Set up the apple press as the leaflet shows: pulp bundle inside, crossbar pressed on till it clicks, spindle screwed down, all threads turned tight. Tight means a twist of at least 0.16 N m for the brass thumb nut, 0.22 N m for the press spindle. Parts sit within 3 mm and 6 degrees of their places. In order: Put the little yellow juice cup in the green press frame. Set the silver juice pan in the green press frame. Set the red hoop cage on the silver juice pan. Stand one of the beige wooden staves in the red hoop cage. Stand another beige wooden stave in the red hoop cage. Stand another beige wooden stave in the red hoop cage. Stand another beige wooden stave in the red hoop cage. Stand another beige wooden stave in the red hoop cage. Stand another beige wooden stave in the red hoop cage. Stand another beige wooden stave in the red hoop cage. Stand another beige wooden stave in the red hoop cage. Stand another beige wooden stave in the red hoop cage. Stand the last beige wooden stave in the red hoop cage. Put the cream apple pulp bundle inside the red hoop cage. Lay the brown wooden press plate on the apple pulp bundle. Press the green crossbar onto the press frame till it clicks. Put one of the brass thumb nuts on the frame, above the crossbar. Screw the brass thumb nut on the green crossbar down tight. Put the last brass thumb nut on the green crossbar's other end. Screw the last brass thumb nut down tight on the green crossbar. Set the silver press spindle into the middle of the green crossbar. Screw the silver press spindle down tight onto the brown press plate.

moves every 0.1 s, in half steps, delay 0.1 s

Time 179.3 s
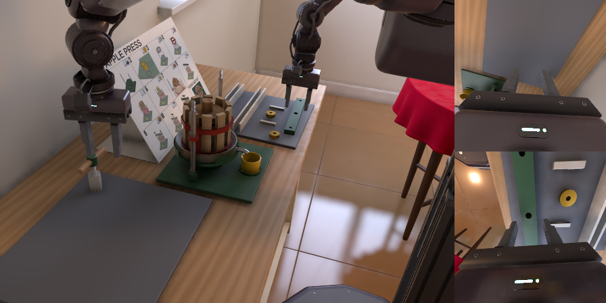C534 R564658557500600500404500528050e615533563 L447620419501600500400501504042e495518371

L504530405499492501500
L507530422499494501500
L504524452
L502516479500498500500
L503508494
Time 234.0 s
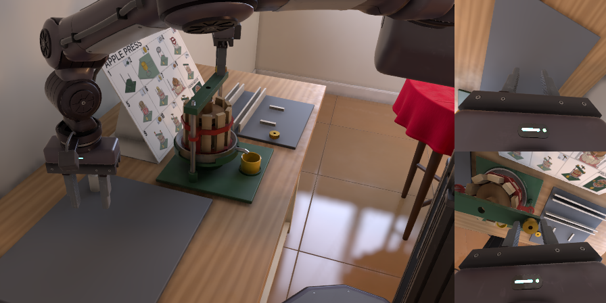C534 R502610510500600500491500600042e563514544 L447629396500600500400500497042e499522356

R504492502500502500500
R504480502
R506464500e502474496
R510456502499494501500e507458496
R521468505500478500500
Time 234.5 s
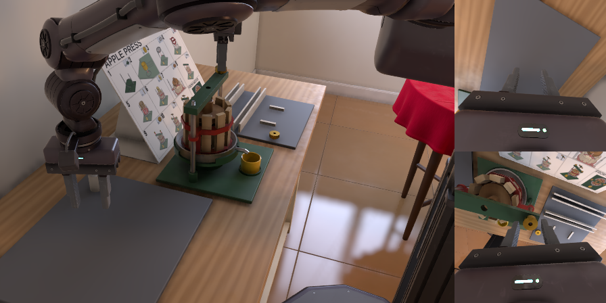C534 R502606510500600500492500600042e564511544 L447629396500600500400500497042e499522356

R534486510500468500500
R538506511499464499500
R536518510500464500500
R534526507500466500500
R534530507500466500500
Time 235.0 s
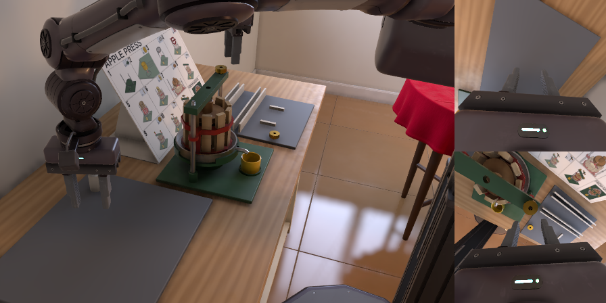C534 R510604512500600500464500593042e570507547 L447629396500600500400500497042e499522356

R535532508500464500500
R534534510500466500500
R534538510500466500500
R535540508500466500500
R535540508500466500500
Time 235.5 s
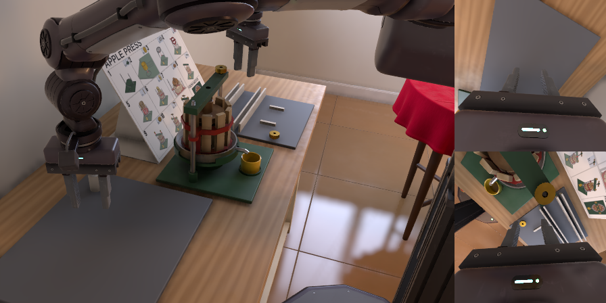C534 R518613514500600500435500576042e574510551 L447629396500600500400500497042e499522356

R535542508500466500500
R532542508500466500500
R535544508500464500500e508528509
R535546508501466501500e517540515
R534548510500466503500e524550516
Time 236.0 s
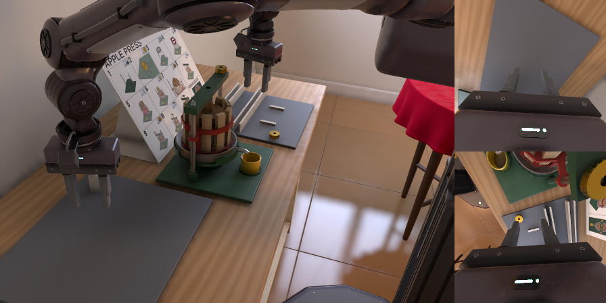C534 R527625517501600500413501550042e577515554 L447629396500600500400500497042e499522356

R534550510500466500500e521550513
R534550510500466500500e514538506 Le497504506
R532552508500466500500e513536505
R534556507500466500500e513536505
R534560507499466501500e513538502
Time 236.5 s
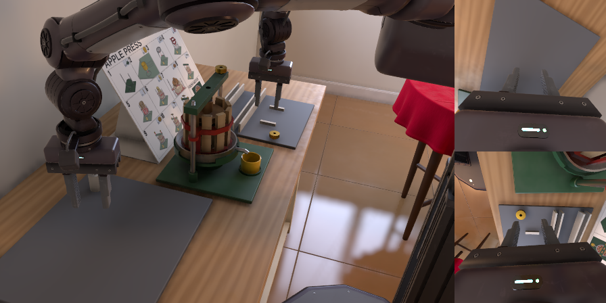C534 R536640519501600500402501519042e583527557 L447629396500600500400500497042e499522356

R531560507501468501500e516544502
R525556506501476501500e504538496
R517548503500484500500
R507532502
R503516500
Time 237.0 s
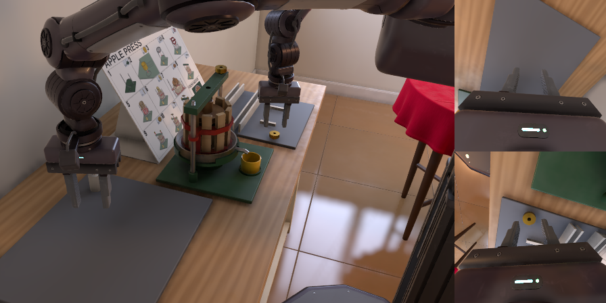C534 R543656521500600500400500493042e585537557 L448629396500600499400500497042e499522357

hold
R501500499
hold
hold
R503510500
R504520499
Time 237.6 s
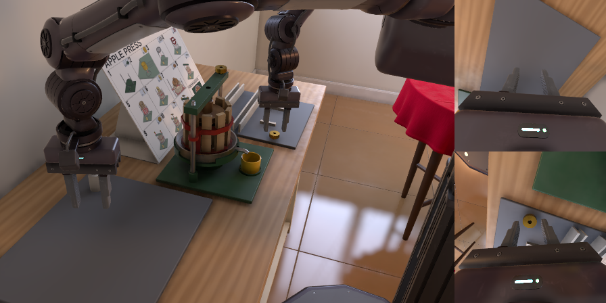C534 R543658521500600500400500493042e585538557 L447629396500600500400500497042e499522357

R504524499499498501500
R503522500
R503512500
hold
hold
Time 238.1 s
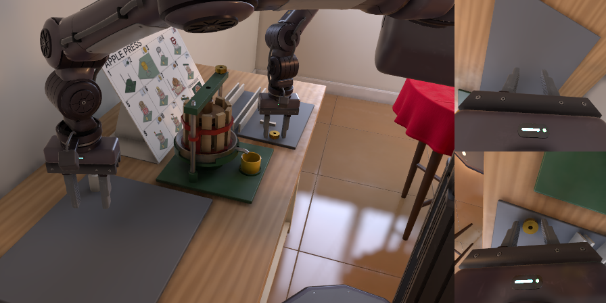C534 R543664520500600499400500492042e584541556 L447629396500600500400500497042e499522357

R501498499501500501481
hold
hold
hold
hold
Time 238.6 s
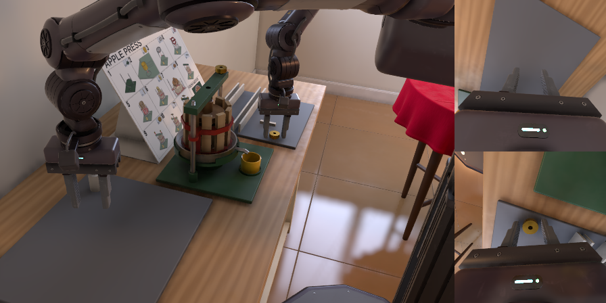C534 R543664520499600500400499492038e584541556 L447629396500600500400500497042e499522357

hold
R501498501
R501492501
R503482497500500500493
R502464482500492500504
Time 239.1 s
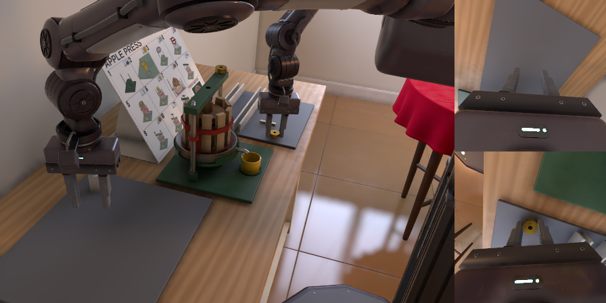C534 R543663520499600500400499492029e584541556 L447629396500600500400500497042e499522357

R500450465500482500500
R495444447500474500500e471474492
R492444436500468497500
R491446435501466499500
R487448436500466500500
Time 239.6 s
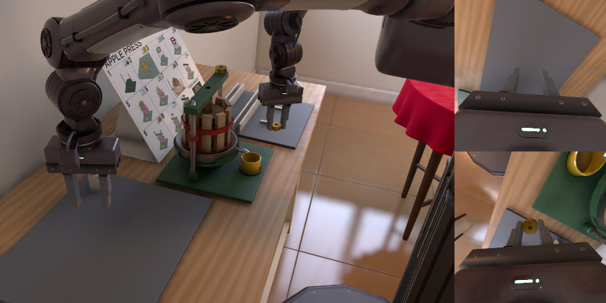C534 R542649508500600500405500470029e580535555 L447629396500600499400500497042e499522356

R484450439500466500500
R482450443500466500500
R481452444500464500500
R476454445500464500500
R472456450500466500500e454472466
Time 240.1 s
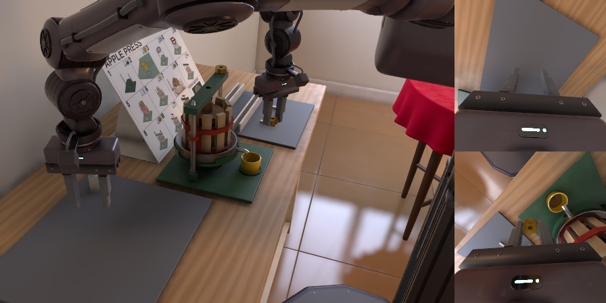C534 R536635491500600500420500440029e568530548 L447629396500600500400500497042e499522356

R470456454499466499500e456468465
R467456457500466500500
R466458458500466500500
R463460461500466500500
R459460465499464501500
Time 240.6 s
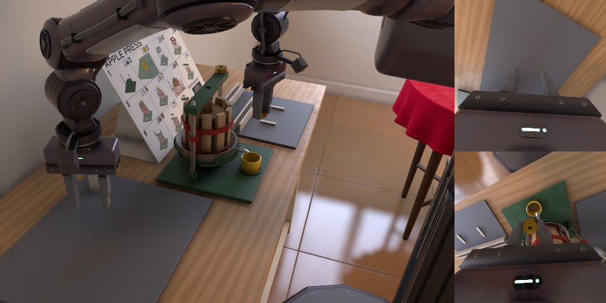C534 R526623478500600500444500417029e556522538 L447629396500600500400500497042e499522356

R456460467499464501500
R454460469500466500500
R451462472500466500500
R450464476500466500500
R445464480499466501500
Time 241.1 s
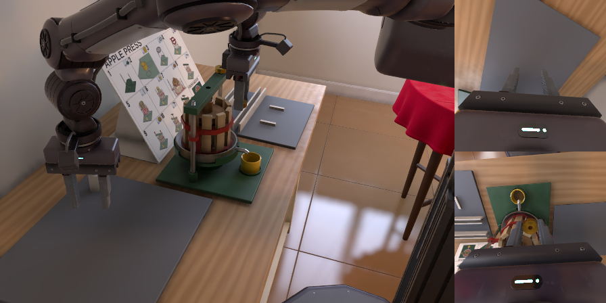C534 R513613469500600500476500403029e549515528 L447629396500600500400500497042e499522356

R444466481499466501500
R441468484500466500500
R440472485501466501500
R441476490500468503500
R448484494499472501500
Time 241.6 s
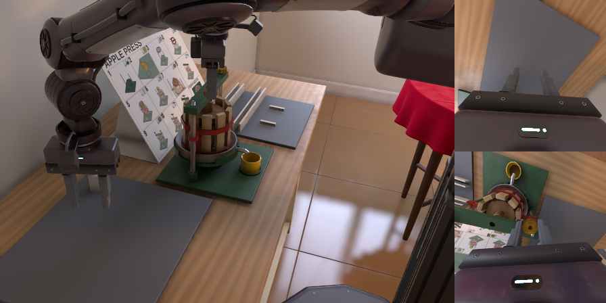C534 R496605464500600500509500400029e544509516 L447629396500600500400500497042e499522356

R462498497500480500500
R477510499500488500500
R492512500
R501508501500498503500
R504504502
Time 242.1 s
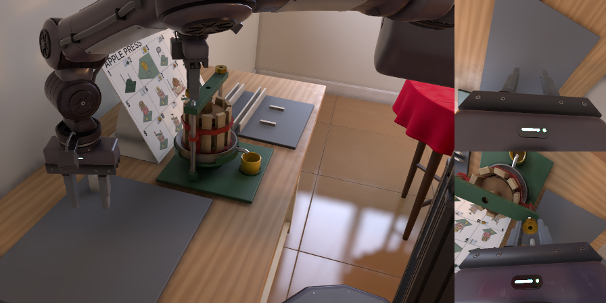C534 R487606463500600500522500402029e542509508 L447629396500600500400500497042e499522356

R504500502500500500500
hold
hold
hold
hold
hold
